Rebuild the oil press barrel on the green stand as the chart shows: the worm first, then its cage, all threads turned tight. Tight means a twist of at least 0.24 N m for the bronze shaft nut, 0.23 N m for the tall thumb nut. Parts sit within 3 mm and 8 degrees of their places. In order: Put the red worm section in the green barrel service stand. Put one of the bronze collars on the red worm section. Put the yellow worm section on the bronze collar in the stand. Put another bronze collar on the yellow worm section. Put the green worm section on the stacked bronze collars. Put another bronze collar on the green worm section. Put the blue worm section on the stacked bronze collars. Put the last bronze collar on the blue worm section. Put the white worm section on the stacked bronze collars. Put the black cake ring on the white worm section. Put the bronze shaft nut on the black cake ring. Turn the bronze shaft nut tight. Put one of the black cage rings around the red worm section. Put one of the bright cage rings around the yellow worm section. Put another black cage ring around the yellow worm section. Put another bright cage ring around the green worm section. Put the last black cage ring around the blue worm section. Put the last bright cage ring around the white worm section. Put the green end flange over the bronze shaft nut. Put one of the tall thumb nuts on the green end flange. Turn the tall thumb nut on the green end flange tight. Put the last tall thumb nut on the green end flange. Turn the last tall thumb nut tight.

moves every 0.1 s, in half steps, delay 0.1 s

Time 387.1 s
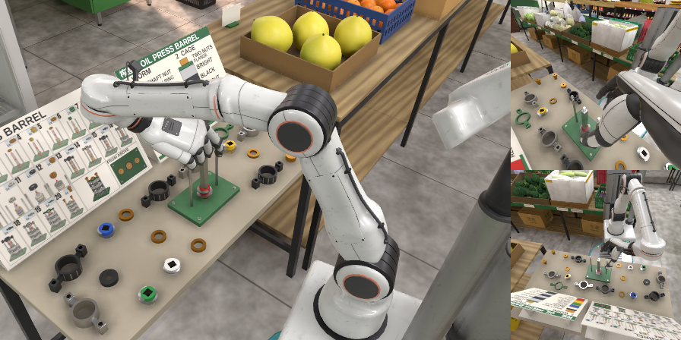C542 R471690472511588545598498480061t522511677i522624678m509562605r486557594l470555585e524617408

R480542472488492503500t500509496i500488493
R478542473490492502500t500509491i500488486
R470536479490492502500t501510483i502489480
R461532483493492503500t500506487i500496491
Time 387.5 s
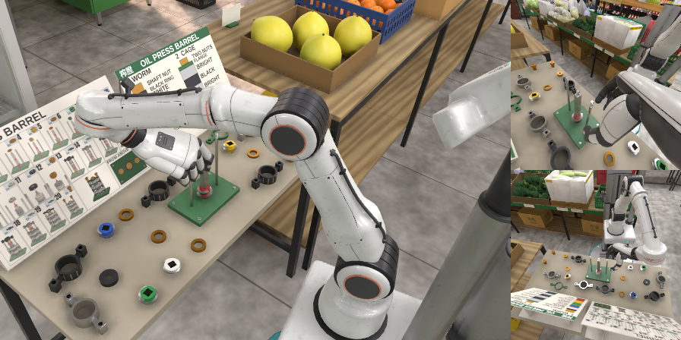C542 R465700466508592539599498485037t522525670i522606666m509562605r486557594l470555585e520619407

R454524491495492503500t500503491i501498494
R449518495496492502500t501505495i501496497
R446514498497492503500t501502496i501498497
R447514500499492503500
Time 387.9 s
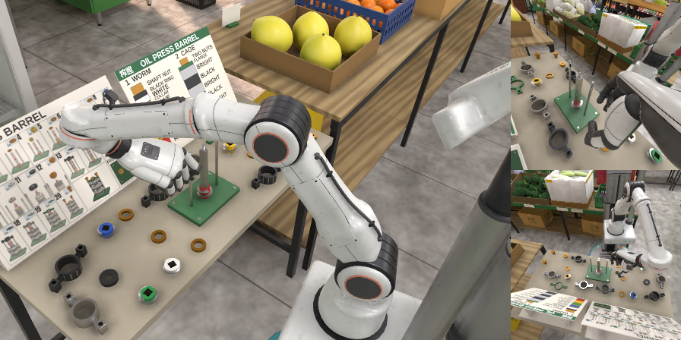C542 R454705464505593536600498490027t523532657i524600656m509562605r486557594l470555585e512625408

R445514501501492502500
R445514501503492503500
R446516498505492502500t500500499
R447518500508492503500
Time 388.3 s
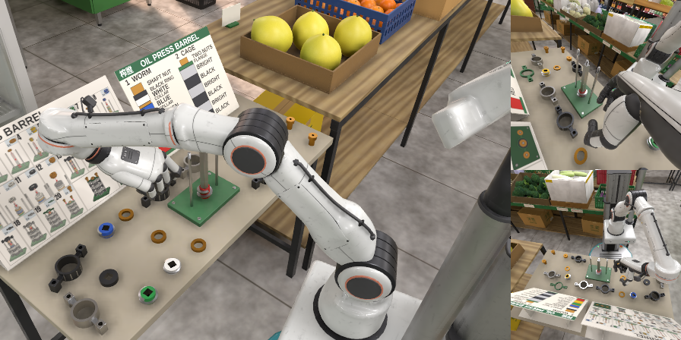C542 R442709464503593537600499495028t523532655i524601656m509562605r486557594l470555585e503633409

R449522499510490502500
R452526500512490501500
R457536498512492503500
R462542500512492503500
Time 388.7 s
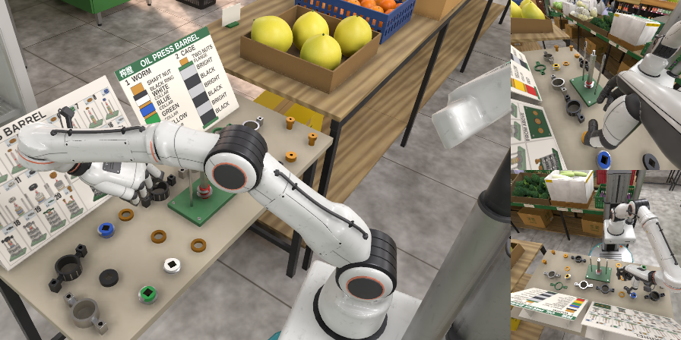C542 R431714464501590543600498501028t523532654i524601656m509562605r486557594l470555585e495643407

R471546498515490504500
R479550499517490503500
R488550497517492503500
R494546496515494504500
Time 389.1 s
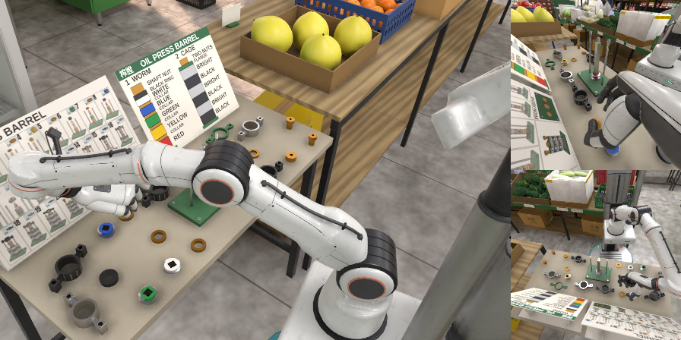C542 R424725464498585553600499507028t523532654i524601656m509562605r486557594l470555585e491648405

R499538498511496504500
R500532500505496502500
R501524502
R503518501
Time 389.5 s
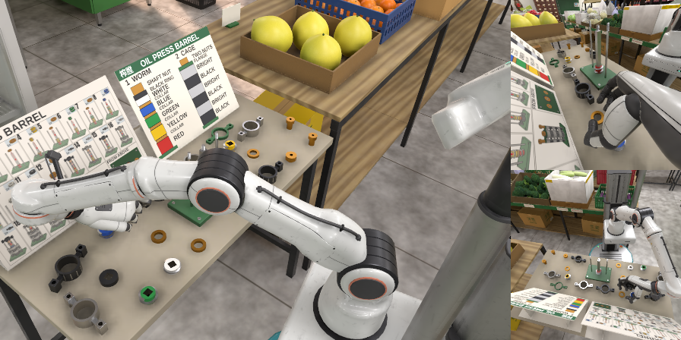C542 R423734464495581559600499510028t523532654i524601656m509562605r486557594l470555585e490650403

R503510501
R503504501
hold
hold
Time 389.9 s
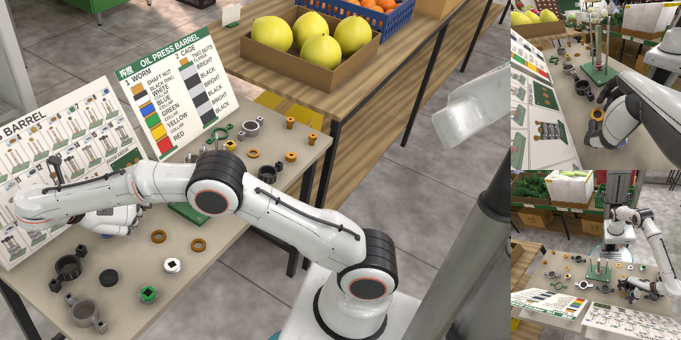C542 R423736464495581559600499510028t523532654i524601656m509562605r486557594l470555585e490650403

hold
R507510501
R512522501
R512526501
R509520500
